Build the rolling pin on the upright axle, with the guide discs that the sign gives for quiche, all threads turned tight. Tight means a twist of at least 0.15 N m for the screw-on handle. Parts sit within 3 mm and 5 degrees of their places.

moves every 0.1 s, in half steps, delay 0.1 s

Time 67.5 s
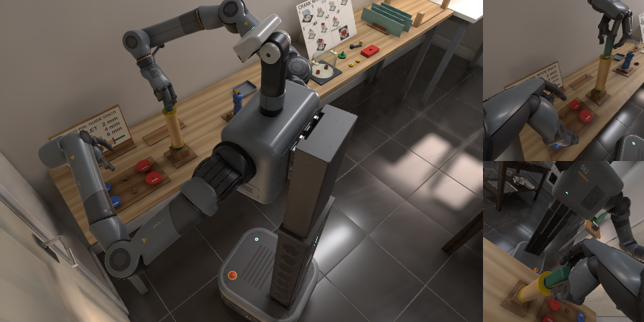C552 R426710489500600499571500429047t517514623i526579624m506576625r487540563e489645516 L384718426541591511538494408046t517497623i527411625m506456575r487460566e427700332

R503498501503398501500r500500502e468480451
R503498501503396501500
R501500502503396501500
R501500502503396501500
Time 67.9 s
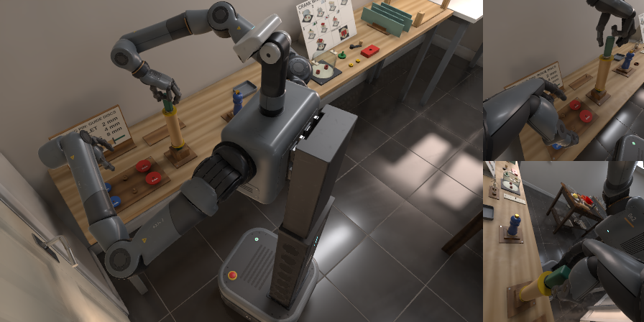C552 R426710489500600499600500500043t517517623i526576624m506577625r487540566e482642506 L384718426541591511538494408046t517497623i527411625m506456575r487460566e427700332

R500498504503398501500e512456484
R500498504502398499500
R499498503500398500500
R498498501501398502500
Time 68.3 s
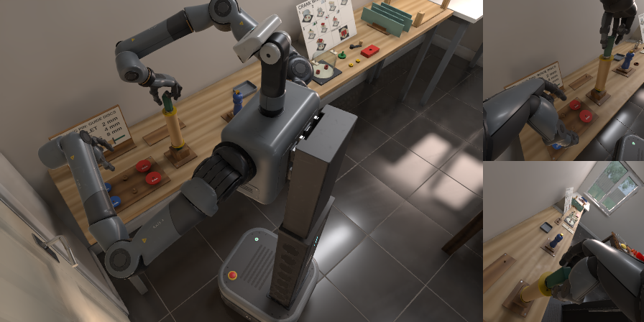C552 R426710490500600500571500571043t517517623i526577624m506577625r487540566e484634503 L384718426541590511538494408046t517497623i527411625m506456575r487460566e427700332

R498500501501398502500e546462520
R498500501500398500500
R498498501500398500500
R497498499501398502500
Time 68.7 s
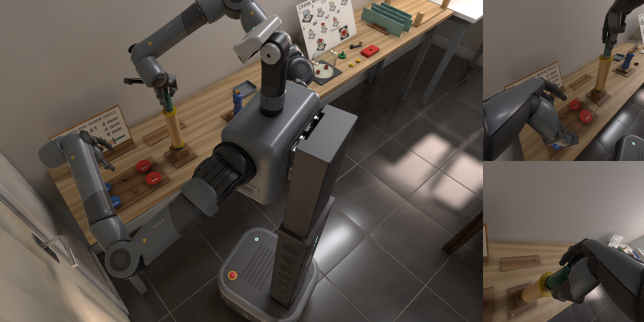C552 R425710490500600500500500600043t517517623i526577624m506577625r487540566e494626508 L384718426541590511538494408046t517497623i527411625m506456575r487460566e427700332

R497500499501400502500e571494549
R500500500500400500500
R500500500500402500500t500502500i500498500m500496499
R500500500500416500500t500505500i500496500m500494499
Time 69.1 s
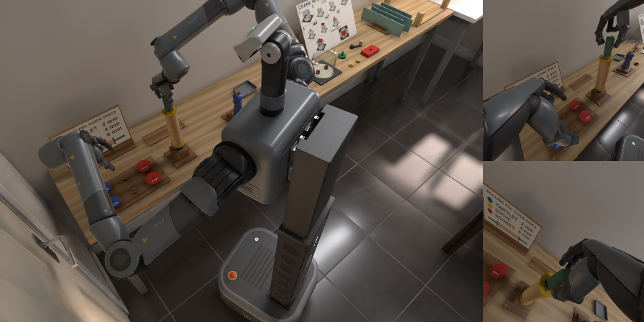C552 R425710490500600500430500571043t517517623i526577624m506577625r487540566e509625519 L384718426541591511538494408046t517497623i527411625m506456575r487460566e427700332

R498500501500436500500m500495500
R498500501498464501500t500504500i500496500m500496500
Rt500503500i500496500m500496500
Rt500503500i500496500m500495500
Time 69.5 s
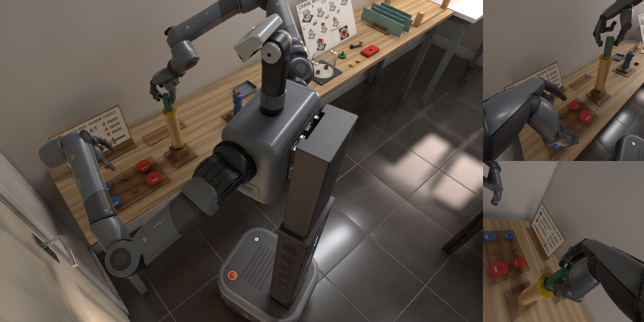C552 R425710490499600500404499529034t517521623i526572624m506571624r487540566e520630527 L384718426541591511538494408046t517497623i527411625m506456575r487460566e427700332

Rt500504500i500496500m500495500
Rt500504500i500496500m500495500
Rt500499500i500496500m500495500
Ri500496500m500501500
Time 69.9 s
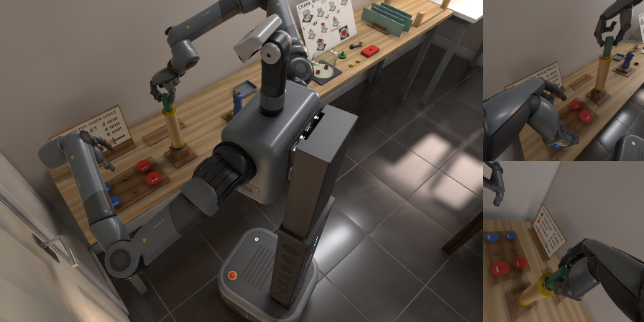C552 R425709489499600500404499529025t517524624i525567624m506565625r487540566e520631527 L384718426541591511538494408046t517497623i527411625m506456575r487460566e427700332

Ri500496501
Rt500501500i500496501m500502500
Ri500495500
Rt500502500i500497499m500499500
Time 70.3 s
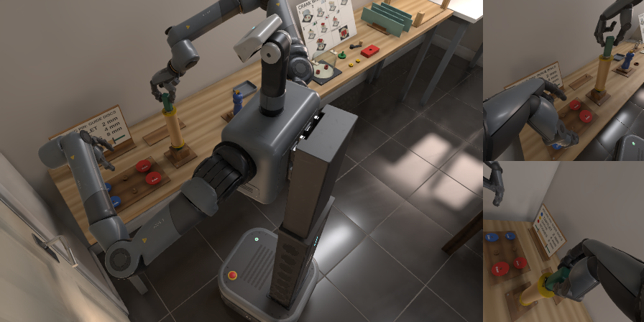C552 R425710489499600500404499529026t517522624i525563625m506566625r487540566e520631527 L384718426541591511538494408046t517497623i527411625m506456575r487460566e427700332

Rt501512498i500494498m500495498r500500499
R500500500500504500500t502522494i499490496m500491496r500500497
R500500500500526500500t503528491i499486495m500489495e482482485
R500500500500552500500t503526492r500500497
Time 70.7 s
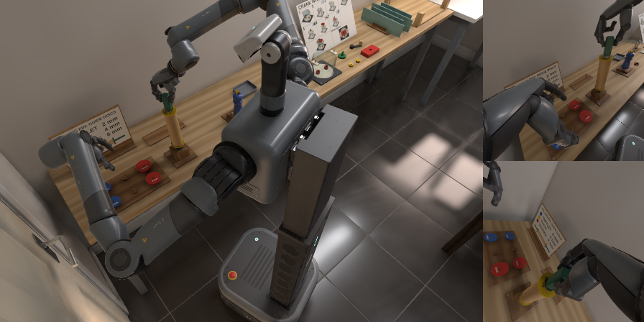C552 R425710490499600500406500533021t516525623i525561625m506563624r487540564e520630527 L384718426541591511538494408046t517497623i527411625m506456575r487460566e427700332

R502500499499576498500t503526492i499485495m500489496r500500497
R502500499499594498500r500500497e429476448
R500500500502600499500r500500497
R503500501501602497500
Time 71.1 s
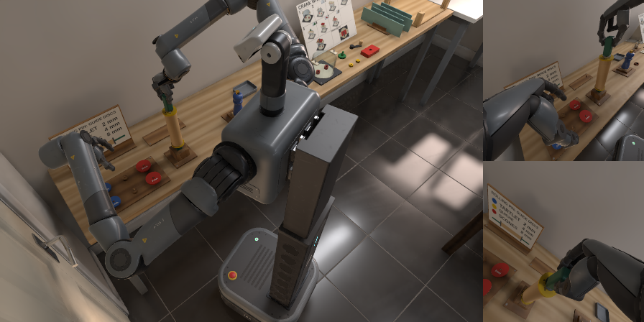C552 R425710490499600499441500581020t516525623i525561625m506563624r487540561e509625519 L384718426541591511538494408046t517497623i527411625m506456575r487460566e427700332

R504502500499604498500r500501497
R504502500499602498500
R503502498499604498500e440524458
R503502498499602498500t505527492r500501499
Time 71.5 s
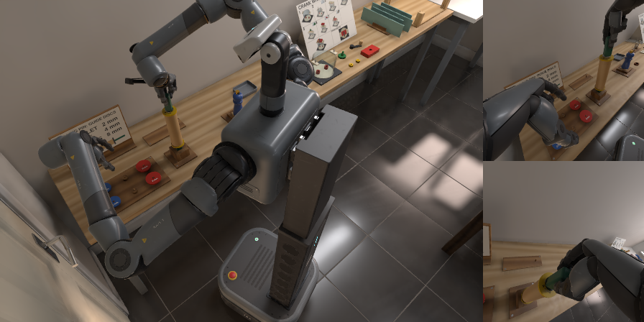C552 R425710490500600500516500599020t516525623i525561625m506563624r487541557e493627509 L384718426541591511538494408046t517497623i527411625m506456575r487460566e427700332

R502502496499602498500
R503502498499602498500
R503502498499602498500e474528487
R502502499498604501500
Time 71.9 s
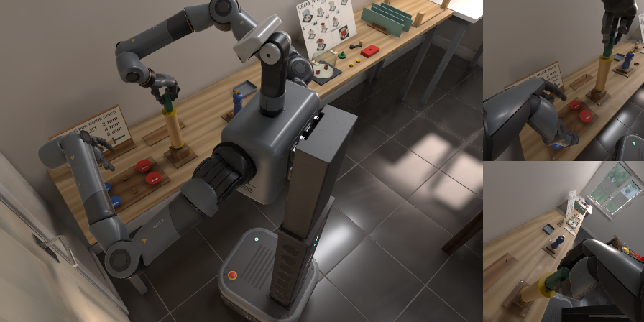C552 R426710490501600501581499559020t517525624i525561625m506563624r487542557e483634503 L384718426541591511538494408046t517497623i527411625m506456575r487460566e427700332

R499502498498602501500
R501502497498602501500e502528524
R500502500498602501500
R500502500498602501500
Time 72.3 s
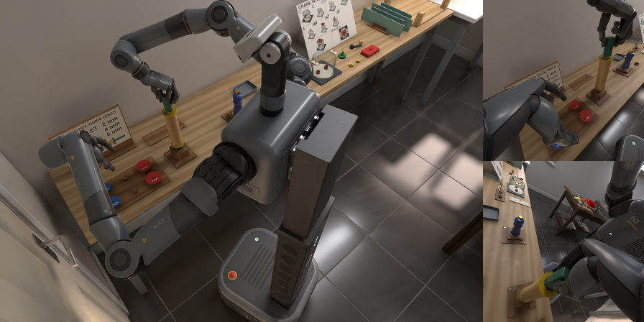C552 R426710489500600501599500485020t517525624i525561625m506563624r487542557e481640505 L384718426541591511538494408046t517497623i527411625m506456575r487460566e427700332

R499502498498602501500
R497500499498602501500
R498500501498602501500
R498500501498604501500
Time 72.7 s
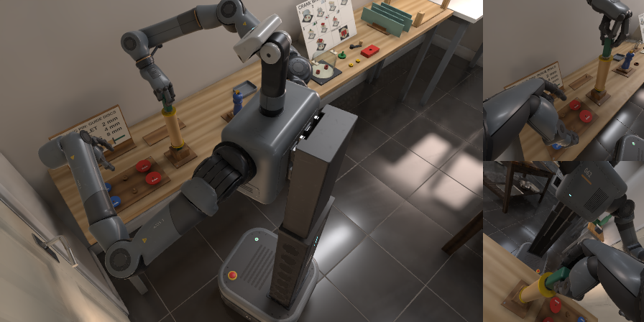C552 R426710489500600500560500420020t517525624i525561625m506563624r487542557e489643515 L384718426541590511538494408046t517497623i527411625m506456575r487460566e427700332

R497500499498604501500
R498500501498600501500
R498500501498584501500
R500500500499566503500t503520494i499488496m500492497r500501500
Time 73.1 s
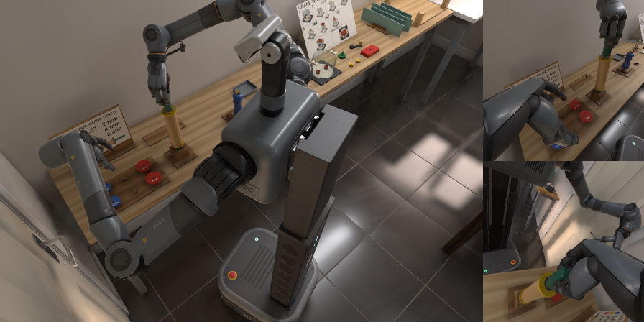C552 R425710489501600500488500401020t517525624i525561625m506563624r487542557e505640526 L384718426541591511538494408046t517497623i527411625m506456575r487460566e427700332

R499500498501536502500t501507499i500496499m500497499r500501500
R499500498501508502500t500499500i500501500m500501500r500499500
R499500498500474500500t500499500i500501500m500501500r500499500e482500492
R500500500500446500500t500499500i500502500m500502500
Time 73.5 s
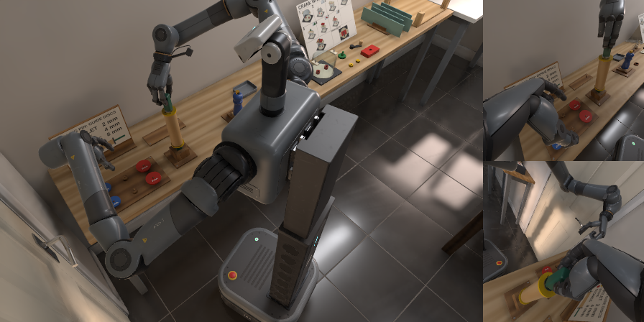C552 R425710488500600500469500405024t517523624i525563625m506564624r487542557e512637528 L384718426541591511538494408046t517497623i527411625m506456575r487460566e427700332

R501500502501422502500t500498500i500502500m500503500
R503502501500404500500t500496499i501506499m500506500r500500502
R503502501502396499500t500491499i501514499m500511500r500499505
R502500499502396499500t500492499i501514498m500509500r500499505
